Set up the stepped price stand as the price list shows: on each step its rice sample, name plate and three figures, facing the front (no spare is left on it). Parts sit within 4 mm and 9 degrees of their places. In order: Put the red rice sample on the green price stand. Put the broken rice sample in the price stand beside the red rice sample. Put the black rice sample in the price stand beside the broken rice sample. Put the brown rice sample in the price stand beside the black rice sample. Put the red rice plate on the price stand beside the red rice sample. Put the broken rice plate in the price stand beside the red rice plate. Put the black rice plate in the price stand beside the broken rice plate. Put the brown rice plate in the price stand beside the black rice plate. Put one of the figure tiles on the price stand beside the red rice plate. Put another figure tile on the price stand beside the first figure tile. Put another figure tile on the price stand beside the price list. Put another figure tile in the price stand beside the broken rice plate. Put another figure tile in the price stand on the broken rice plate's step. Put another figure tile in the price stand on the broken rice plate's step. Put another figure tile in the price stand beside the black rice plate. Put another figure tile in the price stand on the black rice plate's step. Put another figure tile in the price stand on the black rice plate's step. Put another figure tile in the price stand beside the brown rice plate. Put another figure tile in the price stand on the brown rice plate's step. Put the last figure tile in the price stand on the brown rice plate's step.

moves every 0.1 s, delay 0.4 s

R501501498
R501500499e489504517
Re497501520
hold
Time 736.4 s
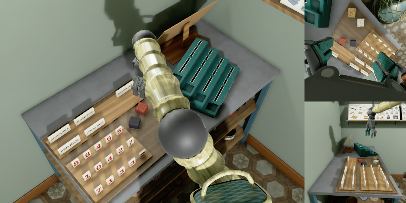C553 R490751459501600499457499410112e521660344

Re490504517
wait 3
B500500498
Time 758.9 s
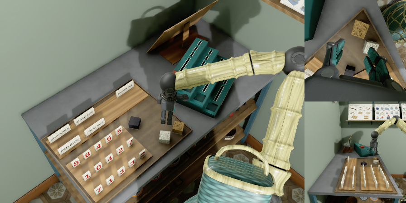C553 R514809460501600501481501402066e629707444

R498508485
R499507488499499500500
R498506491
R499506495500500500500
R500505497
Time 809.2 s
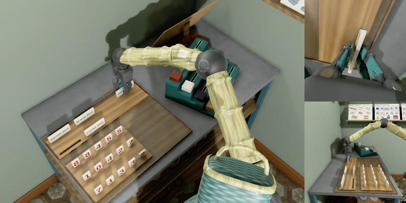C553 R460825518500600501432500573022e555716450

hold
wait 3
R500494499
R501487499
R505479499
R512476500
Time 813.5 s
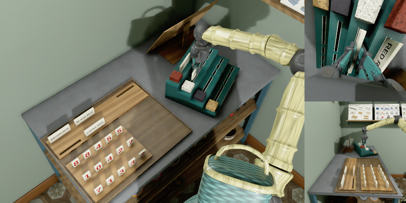C553 R554799530500600500413500549008e637706439

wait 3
R501501499
R502504499
R502505499
R501505499
R501503498
R501503498e482511516
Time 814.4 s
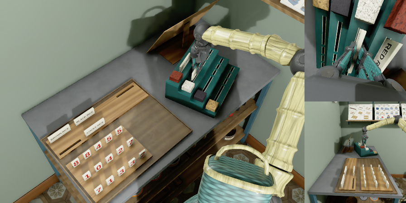C553 R554799530500600500413500549008e637706440

R501503498
R501505499
R501505499
R501505499
R501504499
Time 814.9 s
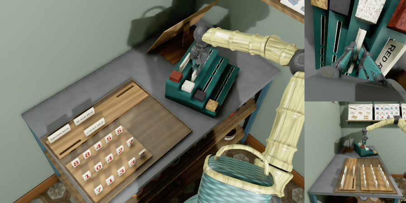C553 R554802530500600500413500549008e638707440

R501503498
R501502498
hold
hold
R501500499500500500514
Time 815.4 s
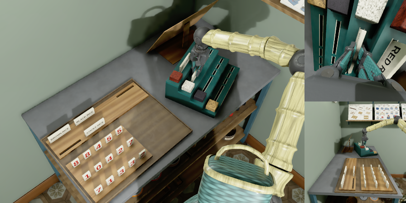C553 R554805530500600500413500549008e638708441

hold
hold
hold
hold
hold
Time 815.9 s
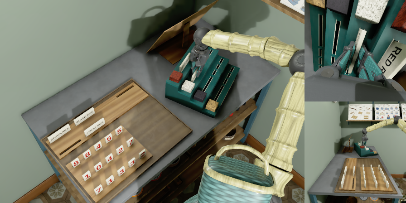C553 R554805530500600500413499549022e638708441

R501493498
R500485498
R498473498e480500508
R495465497e478498508
R488465493500501500500e472495508
R478470489500502500500e464493509
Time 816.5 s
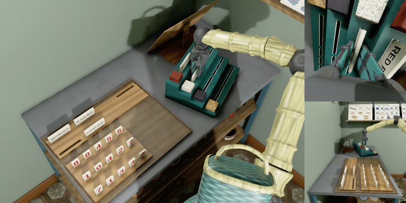C553 R554802530500600500413499549022e638707440

R465481485500502499500e456493512
R455489481500503499500e449494515
R451497479500504500500e446496516
R450500478500503500500e445499515
R450501478500503500500e444501515
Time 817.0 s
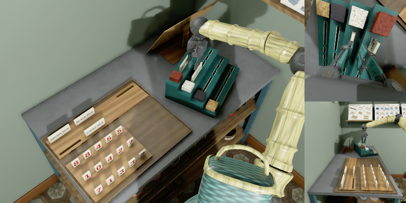C553 R544786526500600501414499550022e632700437

R449502478500504501500e443503515
R449504479500504501500e442505515
R450506479500503501500e442508514
R450509479500503500500e442510514
R450511478500503500500e441513514
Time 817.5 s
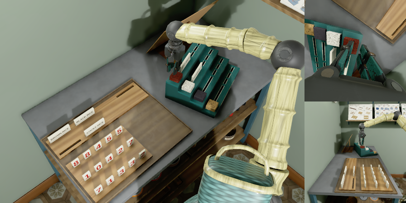C553 R517786515500600501417500556022e612694438

R450512479500503501500e441515513
R451513479500504501500e442517512
R451513480500504501500e442519511
R451514479500503501500e441521510
R452514479501503501500e442524509
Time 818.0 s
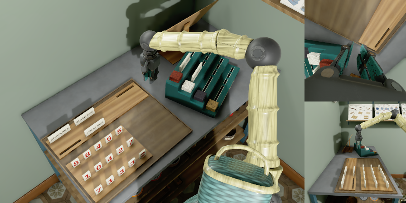C553 R492790505501600500420501561022e594692438

R452513480501503501500e443526508
R454512480500503500500e443528507
R455512481500503500500e445528506
R458512482500503501500e448530505
R461511483500503501500e451531504
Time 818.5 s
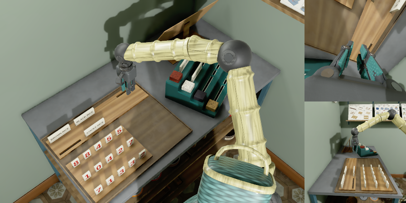C553 R462799493500600500425500566022e566694437

R464510484e454532504
R465509486501502501500e456532504
R468509486501503501500e458532504
R471508487
R474508488500502500500
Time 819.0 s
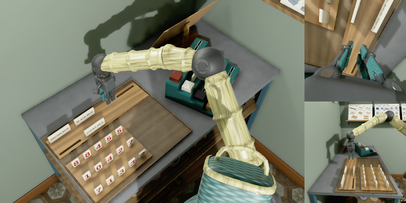C553 R439805484501600500428501570022e545700434

R476507489
R478506490500501501500
R480505491500501501500
R483505492e473533505
R485505493501501500500e476533506
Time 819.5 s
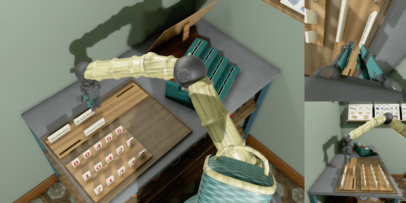C553 R423809478501600500431501573022e531706431

R489504495e478532507
R492504495e480529506
R496505496e482528507
R499504498e485527508
R500503499e487526508
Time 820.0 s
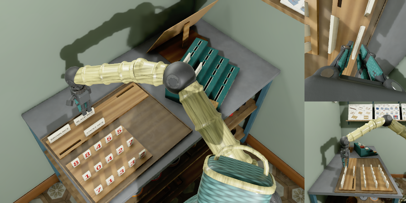C553 R414812475501600500433500574022e523711429

Re487525508
hold
hold
hold
hold
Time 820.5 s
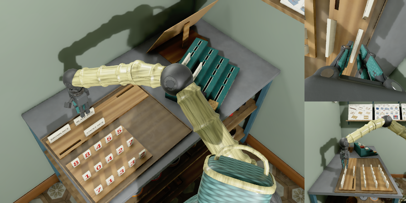C553 R413814474501600500433500574022e522712429

hold
R501505500
R501512501500500501500
R501519500
R501523500
R501520499
R500514499
R501506498
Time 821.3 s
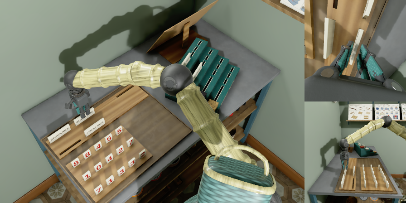C553 R413818474500600500433500574022e521713430

R501502498
hold
R500500499500499500478
hold
R501500499500500500500
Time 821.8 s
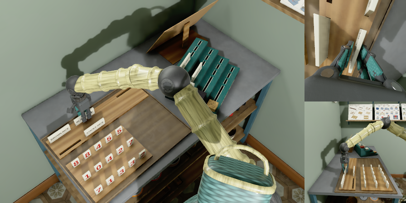C553 R413825474500600500433500574022e520716430

R501500499
hold
hold
hold
hold
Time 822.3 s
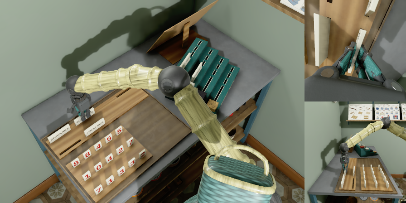C553 R413825474500600500432500573008e520716431

R501494499
R501487499
R505480500
R510478502e501513510
R521481506500499500500
R532485509
R541484511500498500500
R546483512500497500500e527501519
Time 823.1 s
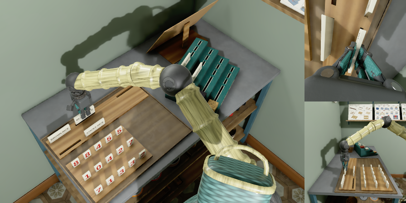C553 R415817475500600500432500573008e523712430

R548482513499497499500e529503520
R549482514499497499500e529503518
R549482514500497499500e529503517
R550482514500497499500
R550482515500497500500
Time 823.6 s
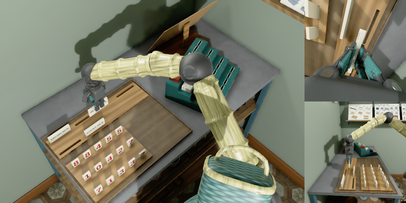C553 R436809481499600500429499571008e543701434

R549483515500497500500e529506514
R549482514500498499500e528508515
R549482514500498499500e527508514
R549482514500497499500e526508512
R549483514500497499500e526509511
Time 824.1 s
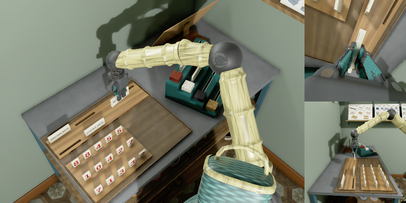C553 R463799489499600500425499566008e568692436

R549482514500497499500e525510511
R550482514500497499500e525510510
R550483514500497499500e523511510
R550485514500497499500e523512510
R549487514500497499500e521513510
